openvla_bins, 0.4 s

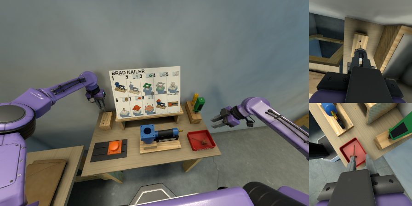R 353 120 610, -42 51 75, 26 -72 64, 32. L -364 15 709, -2 68 73, 99 -8 10, 13. Base. Camera 1470, 0 -69 -72

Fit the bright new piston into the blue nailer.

114 60 137 120 140 80 203 164 130 65 128 129 127 0 128 128 128
